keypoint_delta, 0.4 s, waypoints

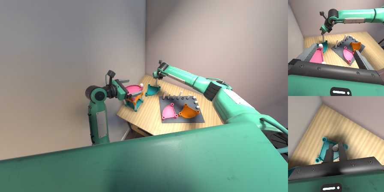R 127 672 667, -9 90 43, 97 -1 23, 14. L -65 436 361, 70 44 57, 63 0 -78, 110. Base. Camera 1651, 0 83 56, 100 0 0

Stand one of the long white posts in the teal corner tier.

R438508505509501501482501496 L499500500501500499501500500 B500500500
